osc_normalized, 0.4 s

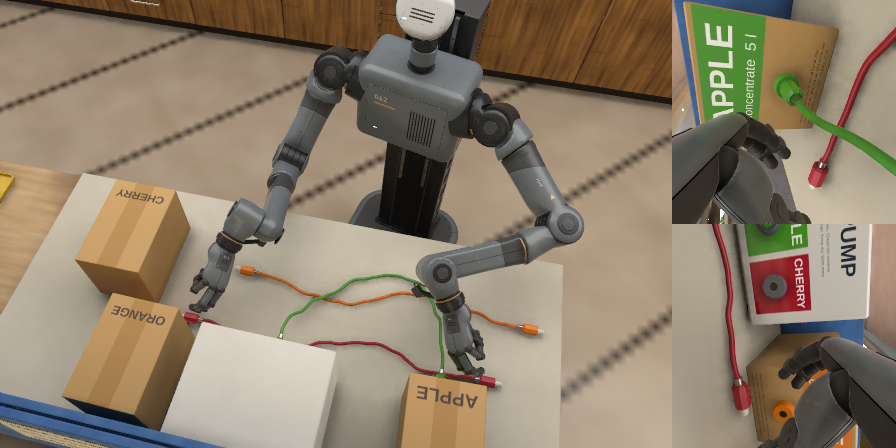R 724 -269 86, 44 -56 -70, 85 50 13, 73, tips 17 2 123, 28 91 125, 6 92 125, -13 40 66. L 570 386 80, -13 70 -70, -97 -24 -6, 61, tips 17 -8 123, 27 -86 125, 6 -85 125, -13 -40 67. Base. Camera 1124 301 1359, -48 -24 -84, -45 89 0

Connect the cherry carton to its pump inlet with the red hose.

[0.058, -0.007, -0.067, 0.003, 0.001, -0.265, -0.52, 0.000, 0.000, 0.000, 0.000, 0.000, 0.000, 0.000, 0.000, 0.000, 0.000, 0.000, 0.000, 0.081, 0.123, -0.076, 0.000, 0.000, 0.000, -0.26, 0.000, 0.000, 0.000, 0.000, 0.000, 0.000, 0.000, 0.000, 0.000, 0.000, 0.000, 0.000, 0.000, 0.000, 0.000]
